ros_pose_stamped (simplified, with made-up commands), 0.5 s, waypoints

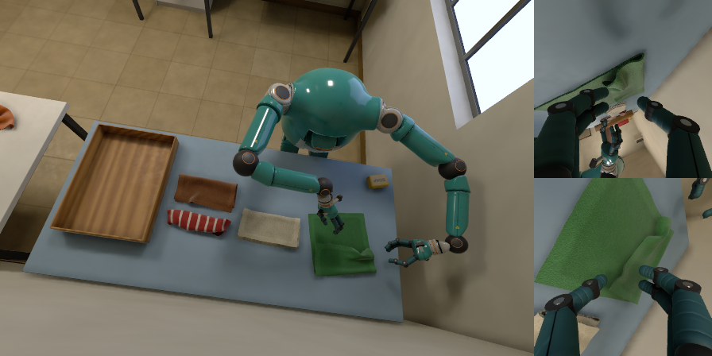R 507 78 97, 41 42 -81, 53 61 59, 44, tips 0 -31 146, 12 30 147, -12 30 147. L 588 347 88, 22 -75 -62, 90 -10 43, 39, tips 0 29 146, 12 -28 147, -12 -28 147. Base. Camera 757 -272 1117, -38 4 -92, -13 99 10
right_pose: {position: {x: 0.5070, y: 0.0782, z: 0.0974}, orientation: {x: 0.336, y: 0.890, z: 0.283, w: 0.122}}
right_gripper: {position: 0.0435}
right_thumb: {thumb_x: 0.0000, thumb_y: -0.0308, thumb_z: 0.1459}
right_index: {index_x: 0.0115, index_y: 0.0299, index_z: 0.1466}
right_middle: {middle_x: -0.0115, middle_y: 0.0297, middle_z: 0.1469}
left_pose: {position: {x: 0.5881, y: 0.3466, z: 0.0884}, orientation: {x: 0.724, y: 0.535, z: -0.152, w: 0.407}}
left_gripper: {position: 0.0394}
left_thumb: {thumb_x: 0.0000, thumb_y: 0.0287, thumb_z: 0.1456}
left_index: {index_x: 0.0115, index_y: -0.0278, index_z: 0.1471}
left_middle: {middle_x: -0.0115, middle_y: -0.0277, middle_z: 0.1467}
base: {forward: 0.0000, left: 0.0000, turn_left: 0.000}

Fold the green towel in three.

right_pose: {position: {x: 0.4922, y: 0.0747, z: 0.0995}, orientation: {x: 0.219, y: 0.946, z: 0.225, w: 0.083}}
right_gripper: {position: 0.0505}
right_thumb: {thumb_x: 0.0000, thumb_y: -0.0348, thumb_z: 0.1459}
right_index: {index_x: 0.0115, index_y: 0.0334, index_z: 0.1466}
right_middle: {middle_x: -0.0115, middle_y: 0.0337, middle_z: 0.1469}
left_pose: {position: {x: 0.5876, y: 0.3453, z: 0.0870}, orientation: {x: 0.546, y: 0.721, z: -0.267, w: 0.333}}
left_gripper: {position: 0.0391}
left_thumb: {thumb_x: 0.0000, thumb_y: 0.0288, thumb_z: 0.1456}
left_index: {index_x: 0.0115, index_y: -0.0280, index_z: 0.1470}
left_middle: {middle_x: -0.0115, middle_y: -0.0278, middle_z: 0.1467}
base: {forward: 0.0000, left: -0.0002, turn_left: 0.000}
